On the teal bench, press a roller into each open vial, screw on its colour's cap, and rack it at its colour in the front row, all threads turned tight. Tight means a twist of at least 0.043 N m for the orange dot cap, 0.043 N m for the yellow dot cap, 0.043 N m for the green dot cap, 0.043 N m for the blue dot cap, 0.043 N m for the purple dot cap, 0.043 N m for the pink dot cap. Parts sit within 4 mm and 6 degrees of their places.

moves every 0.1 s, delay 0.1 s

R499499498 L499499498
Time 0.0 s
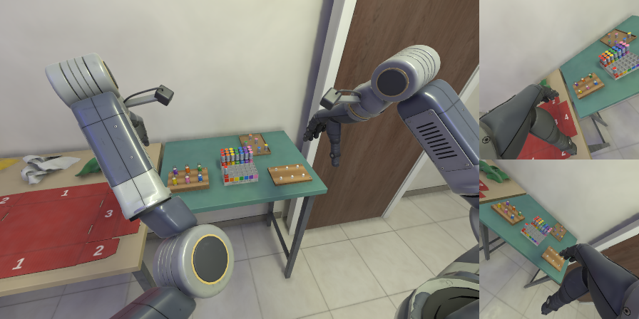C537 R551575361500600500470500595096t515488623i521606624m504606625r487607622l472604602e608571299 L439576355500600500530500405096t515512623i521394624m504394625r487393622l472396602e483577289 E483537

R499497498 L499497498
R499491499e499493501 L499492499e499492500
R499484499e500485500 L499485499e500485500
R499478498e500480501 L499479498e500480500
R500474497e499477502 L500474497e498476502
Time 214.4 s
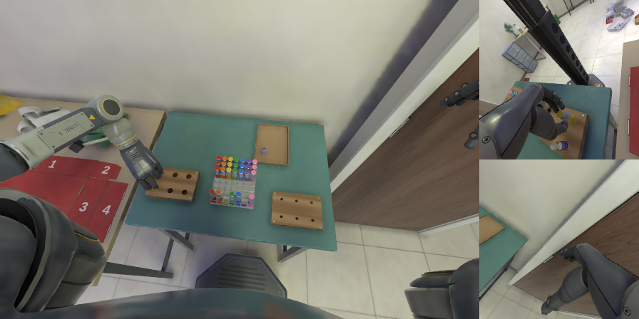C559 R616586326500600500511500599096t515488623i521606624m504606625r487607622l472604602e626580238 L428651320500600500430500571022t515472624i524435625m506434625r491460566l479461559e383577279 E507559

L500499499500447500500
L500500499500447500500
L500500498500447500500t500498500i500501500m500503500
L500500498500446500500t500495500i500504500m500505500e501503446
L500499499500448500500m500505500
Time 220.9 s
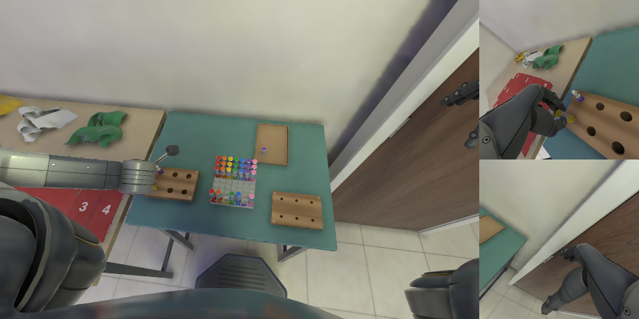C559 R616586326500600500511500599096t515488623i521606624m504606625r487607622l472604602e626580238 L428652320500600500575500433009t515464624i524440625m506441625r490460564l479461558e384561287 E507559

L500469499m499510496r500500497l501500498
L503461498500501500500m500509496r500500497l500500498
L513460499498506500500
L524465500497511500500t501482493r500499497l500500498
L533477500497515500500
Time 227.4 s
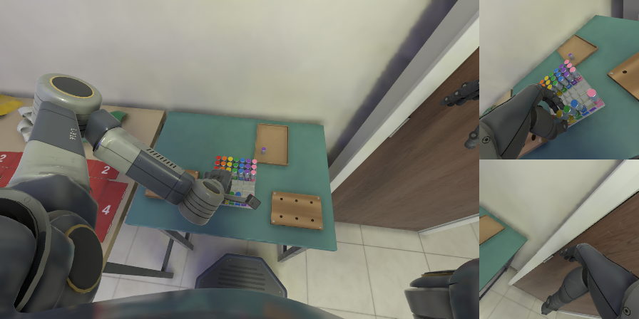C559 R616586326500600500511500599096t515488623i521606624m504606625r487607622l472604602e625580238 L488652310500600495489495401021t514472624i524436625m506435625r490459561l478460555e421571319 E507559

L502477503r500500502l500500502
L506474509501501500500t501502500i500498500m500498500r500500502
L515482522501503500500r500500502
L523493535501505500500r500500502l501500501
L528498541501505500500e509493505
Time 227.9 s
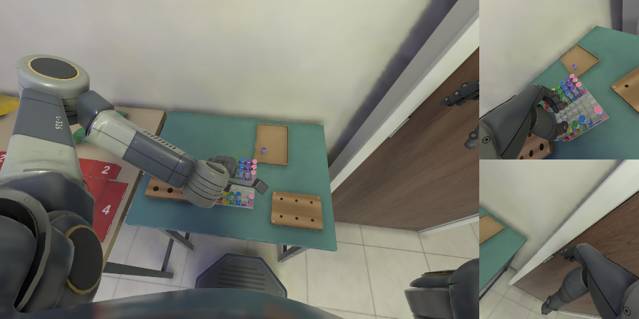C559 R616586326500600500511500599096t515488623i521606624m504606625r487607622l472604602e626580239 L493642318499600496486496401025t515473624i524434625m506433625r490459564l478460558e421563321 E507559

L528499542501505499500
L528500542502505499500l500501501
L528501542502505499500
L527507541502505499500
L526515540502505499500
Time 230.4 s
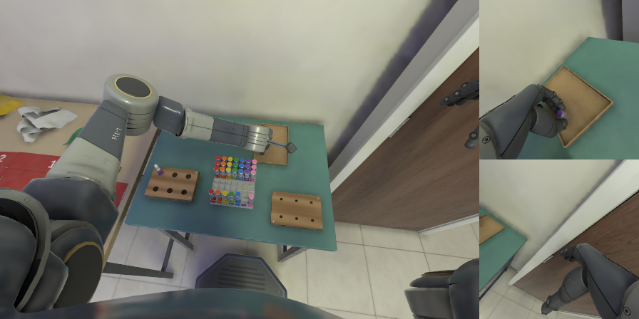C559 R616586326500600500511500599096t515488623i521606624m504606625r487607622l472604602e625580238 L522666361500600500469500405014t515467624i524438625m506439625r490460566l478461559e446575324 E507559

Lt500501500m500502500
Lt500497499i499500500
Lt501489496i499503499m500504498r500500498l501499499
L499499498t502481494i499506498m500507497r500500497l501500497
Lt502480493i499509497m500508496l501499497
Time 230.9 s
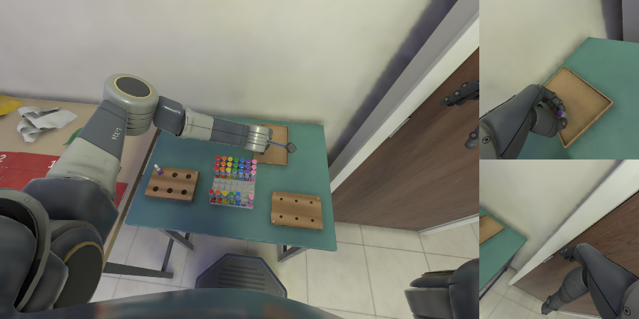C559 R616586326500600500511500599096t515488623i521606624m504606625r487607622l472604602e625580238 L522666361500600500469500405010t516465624i523439625m506441625r490459565l479461559e446575324 E507559

L499499499m500509496r500500497
Lt501483494i498510497r500500497l501500498
Ll500500498
L499495499r500500497l500500498
L499487499
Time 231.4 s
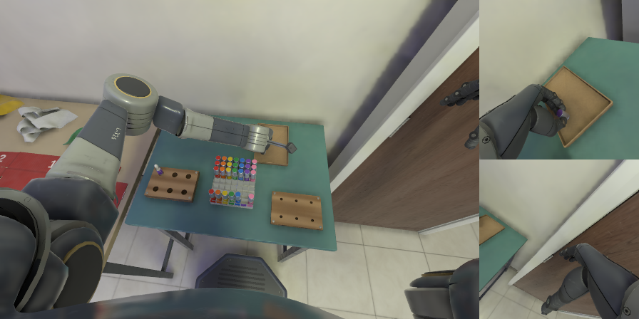C559 R616586326500600500511500599096t515488623i521606624m504606625r487607622l472604602e625580238 L522666360500600500469500405009t516464624i524439625m507441625r490460561l479460555e446575324 E507559

L497476499500497499500i498510496r500499497l500499498
L494465498500491500500e492485502
L486460496500478501500e496485502
L477459494499462501500r500499498l500499498e504486502
L472463492499452501500e512489502
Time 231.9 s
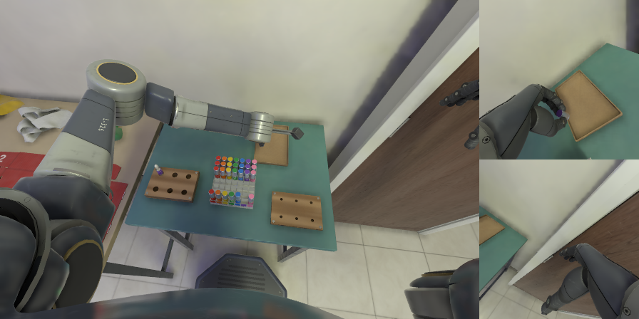C559 R616586326500600500511500599096t515488623i521606624m504606625r487607622l472604602e625580238 L518650360500600500493500400008t515464624i524440625m507441625r490459557l478459552e443569325 E507559

L471470491500448502500
L470481491500447503500r499498499
L469492491500447503500
L468499491500447503500e517506499
L468501491501447503500e517492500
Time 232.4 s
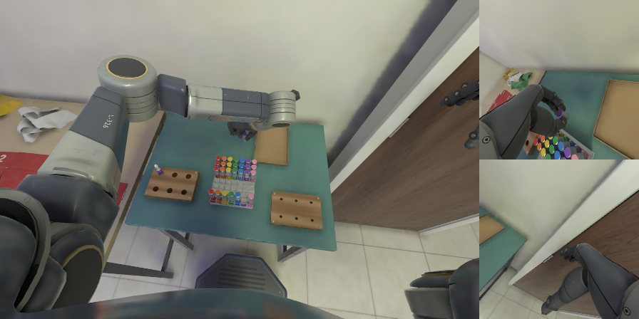C559 R616586326500600500511500599096t515488623i521606624m504606625r487607622l472604602e625580238 L502639355498600498578501437008t515464624i524440625m507441625r490457556l478458551e450567326 E507559

L468500491501447503500e516481501
L469500491501446503500e510479500
L469499492502446503500e505487501
L469499492502446503500e492500501
L469500492502447503500e483504501
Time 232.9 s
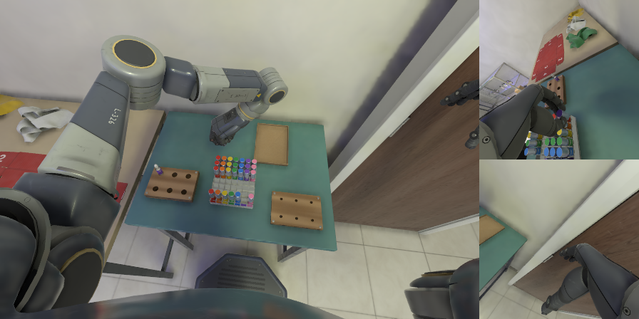C559 R616586326500600500511500599096t515488623i521606624m504606625r487607622l472604602e625580238 L485638351495600497595506531008t515464624i524440625m507441625r489457556l478458551e454559326 E507559

L468501492502447503500e475502500
L468500492503447503500e465505499
L469499491503448503500
L469500490503448504500
L469500491503448504500t503483494
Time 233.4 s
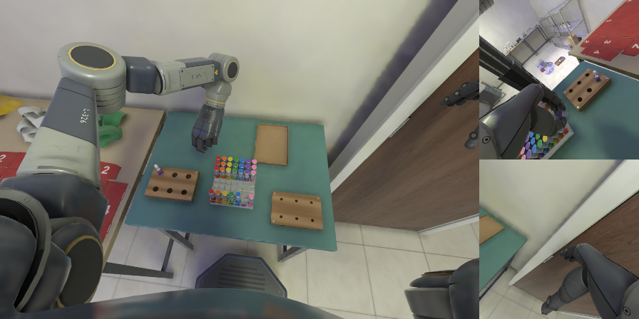C559 R616586326500600500511500599096t515488623i521606624m504606625r487607622l472604602e625580238 L469639346492600496525506597008t515464624i524440625m507441625r489457556l478458551e437561325 E507559

L469500491504448504500
L469499491504447504500
L469499491504447504500
L469499491504448504500
L469499491505448504500e448495454
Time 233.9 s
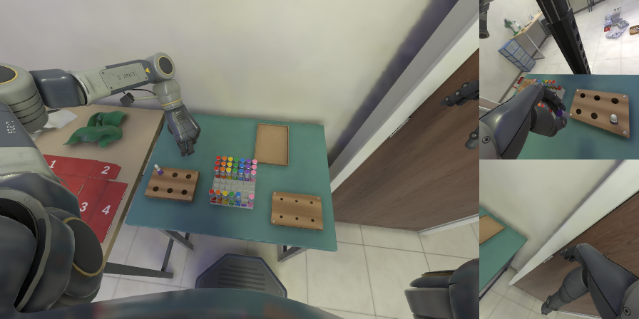C559 R616586326500600500511500599096t515488623i521606624m504606625r487607622l472604602e626580238 L453639342490599494433497574008t516464624i524440625m507442625r489457556l478458551e406561312 E507559

L469499491505448505500e452493448
L470500491505448505500e461487447
L470500491506448505500
L472502492506451504500
L475506493505456504500
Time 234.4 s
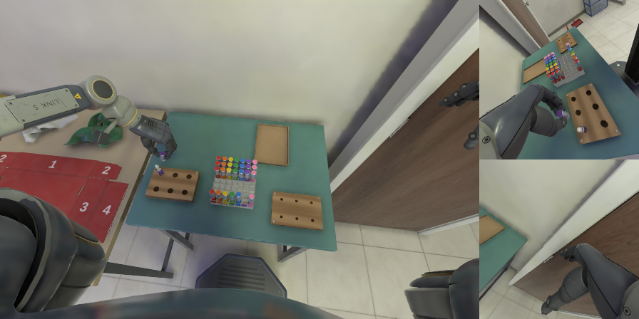C559 R616587326500600500511500599096t515488623i521606624m504606625r487607622l472604602e626581238 L439639338487599492401487494008t516464624i524440625m507442625r489457556l478458551e382554284 E507559

L482508495504468503500
L491508498502484501500
L498507500
hold
hold
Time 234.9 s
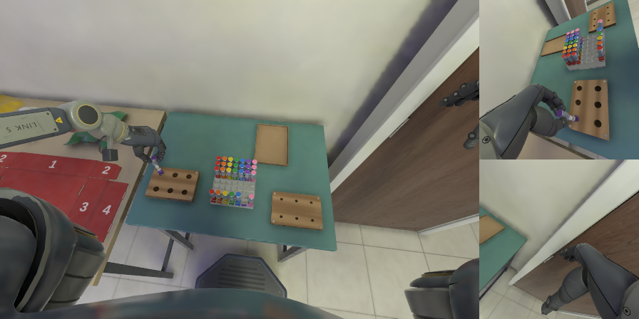C559 R616587326500600500511500599096t515488623i521606624m504606625r487607622l472604602e626581238 L431643336487599491416485448008t516464624i524440625m507442625r489457556l478458551e379547274 E507559

L499499498501500501500
hold
L500500499500500500500
L499503500500499500500
L499508501501496500500
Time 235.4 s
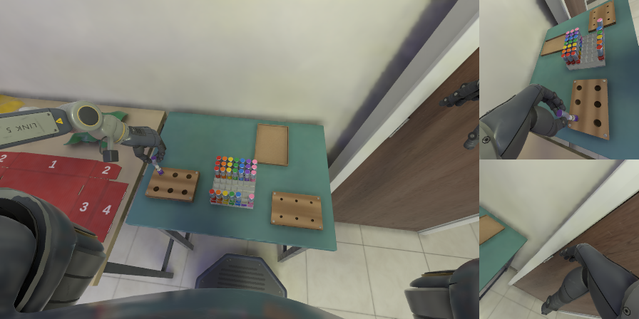C559 R616587326500600500511500599096t515488623i521606624m504606625r487607622l472604602e626581238 L431644336487599492416484448008t516464624i524440625m507442625r489457556l478458551e379547274 E507559

L499511501501494500500
L500510500501493500500
L500508499501493501500
L500507499501494501500
L499506499501495501500
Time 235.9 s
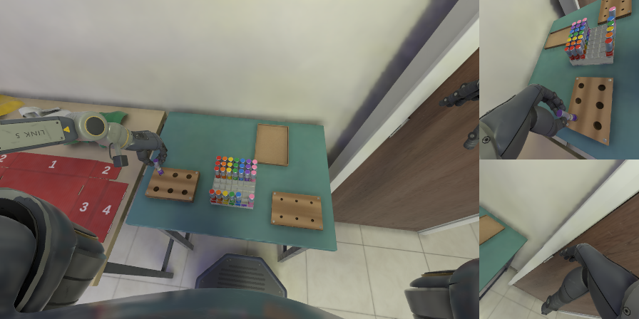C559 R616587326500600500511500599096t515488623i521606624m504606625r487607622l472604602e626581238 L430649336487599492423485439008t516464624i524440625m507442625r489457556l478458551e380546277 E507559

L499504499
L498502498501499498500
L497502497502500496500
L496502497503500494500
L497503498504500494500
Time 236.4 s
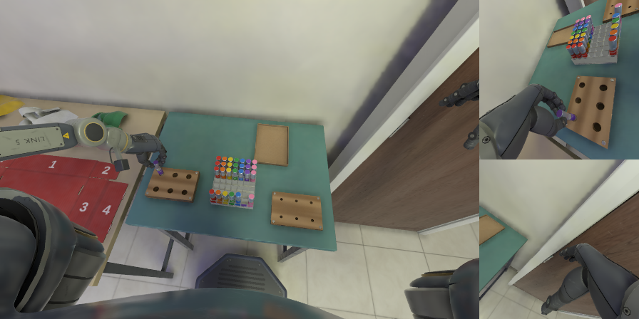C559 R616587326500600500511500599096t515488623i521606624m504606625r487607622l472604602e626581238 L430651336490599494424489436008t516464624i524440625m507442625r489457556l478458551e379548275 E507559

L497503498504500494500
L498503498504500494500
L499503498503500496500
L499503498
hold
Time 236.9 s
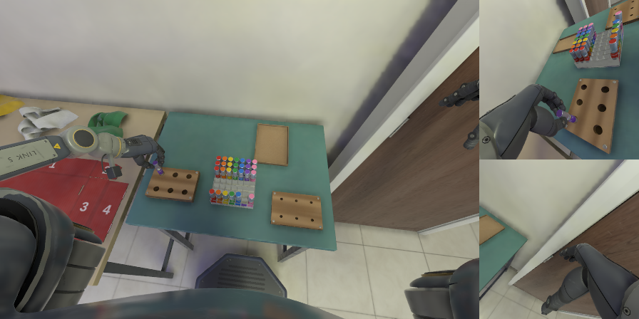C559 R616587326500600500511500599096t515488623i521606624m504606625r487607622l472604602e626581239 L429652336500600500424500435008t516464624i524440625m506442625r489457556l478458551e375559264 E507559

hold
L500504499499521500500
L500504499499541500500
L500504499499551500500
L500504500500555500500
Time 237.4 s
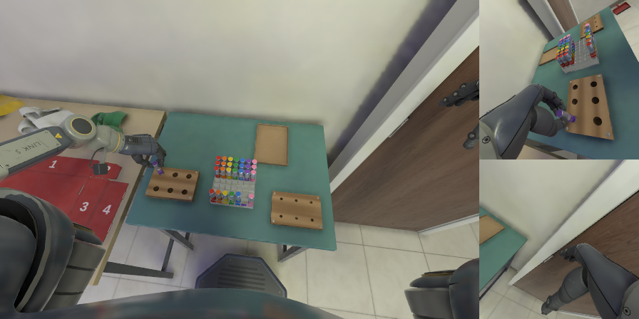C559 R616587326500600500511500599096t515488623i521606624m504606625r487607622l472604602e626581239 L429652336500600500405500468008t516465624i524440625m506443624r489457556l478458551e376566266 E507559

L501504499500557500500
L501504499500557500500
L501504499500557501500
L501504498499557501500
L500504498499558501500
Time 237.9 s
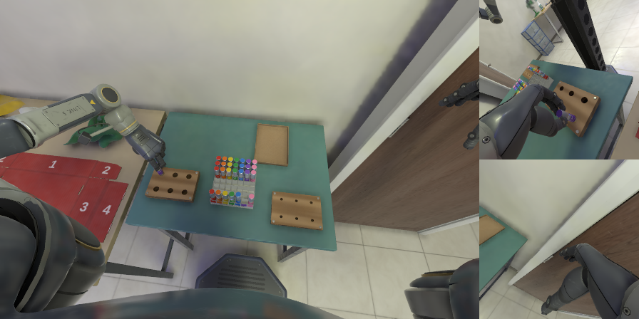C559 R616587326500600500511500599096t515488623i521606624m504606625r487607622l472604602e626581239 L430652336501600501425500566008t516465624i524440625m506443624r489457556l478458551e386570290 E507559

L500504498500558501500
L500504498500557501500
L500504498500557501500
L499504499500557501500
L499504499500557500500
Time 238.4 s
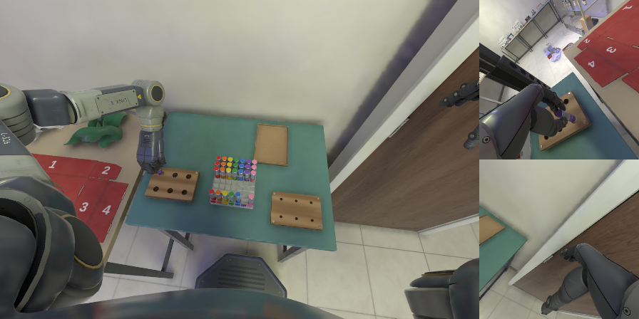C559 R616587326500600500511500599096t515488623i521606624m504606625r487607622l472604602e625581238 L430652335500600500521500598008t517465624i524440625m506443624r489457556l478458551e399565307 E507559

L499504498500557500500
L499504498500557500500
L499504499500557500500e506485504
L499504499500557500500e501484500
L498504499500557500500e491488493
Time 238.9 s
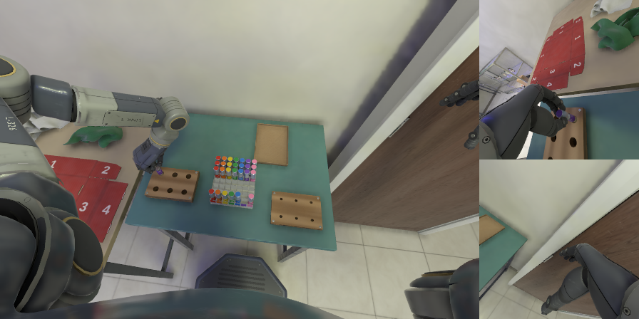C559 R616586326500600500511500599096t515488623i521606624m504606625r487607622l472604602e625580239 L430652335500600500595500530008t517465624i524440625m506443624r489457556l478458551e405555312 E507559

L498505499500557500500t500482494m499507497e481498485
L498504499501557499500e478494480
L499504499500557499500t500484494i498508497m500506497e475490475
L499503498500541500500t501493498i499504499m500503499e478496477
L500501498500518500500t501500500i500499500m501500500
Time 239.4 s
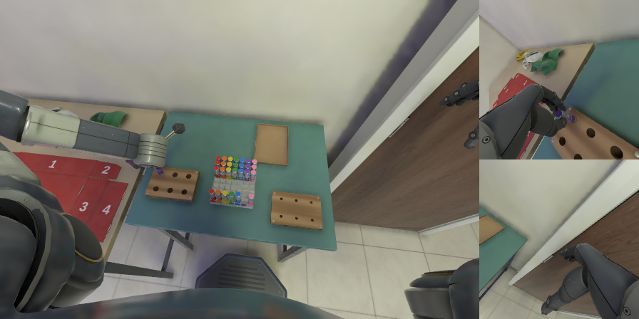C559 R616586326500600500511500599096t515488623i521606624m504606625r487607622l472604602e625580239 L429652335500600500580500440008t515465624i524440625m506443624r489457556l478458551e395549303 E507559

L500499500500502500500t501502500i500498500m500498500
L501498501500495500500t501503500i500497500m500497500
L500497501501478500500t500503500i500496500m500496500
L499498500501457500500t500503500
L500499499500445500500t500503500i500499500m500496500r500502502l500501502
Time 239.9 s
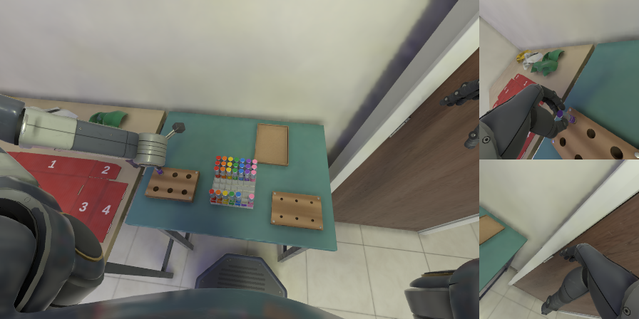C559 R616586326500600500511500599096t515488623i521606624m504606625r487607622l472604602e626580238 L429651335500600500585500447016t516469624i524436625m506439624r489457556l478458551e394551301 E507559

L501500499500442500500t499502500m500497501r500501504l500501503e513532513
L500500499500442500500m500497501r500502507l501503504
L499500499500442500500t499501500i500500501l501501505
L499500499500443500500i500499501r500500504e507517504
L499500498500443500500r500500502l501500503e504510502
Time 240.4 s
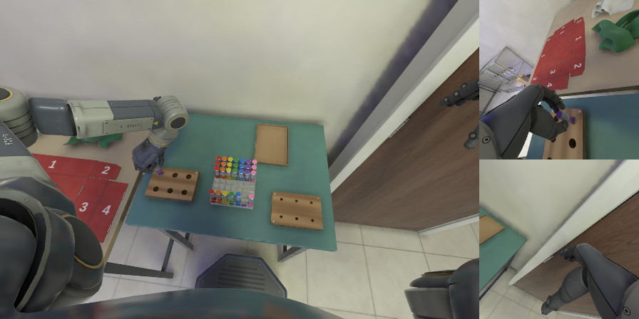C559 R616586326500600500511500599096t515488623i521606624m504606625r487607622l472604602e626581238 L429651335500600500586500551021t516471624i524435625m506435625r490459562l478461556e400566307 E507559

L500500499500442500500r500500502l500500502e501502501
L500500499500442499500
L499499499500442499500r500500501l500500501
L499499499500442500500r500501501l501500501
L499500499500443500500
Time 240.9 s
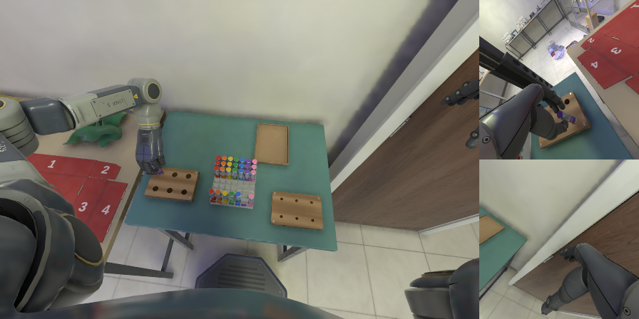C559 R616586326500600500511500599096t515488623i521606624m504606625r487607622l472604602e626580238 L430651335500600500494500600022t515472624i524435626m506435625r490459565l478461559e397570304 E507559

L499500498501443500500r500501501
L499500499501442500500
L500500499500442500500
L500499499500442500500
L500500498500442500500t500498500i500503500m500501500
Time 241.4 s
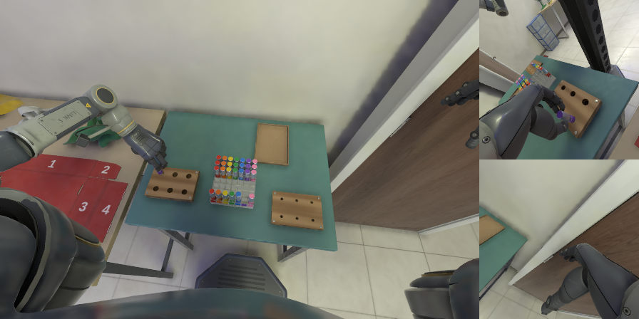C559 R616586326500600500511500599096t515488623i521606624m504606625r487607622l472604602e626580238 L430651335500600500409500541022t515472624i524435626m506435625r490460566l479461559e385576284 E507559

L500500498500442500500t500495500i500506500m500505500
L500499498501443500500i500506500
L500499498501460500500t500496500i500506500m500505500
L501499499501484499500t500496500i500506500m500505500
L498501497504498497500t500501500i499501499m500505500
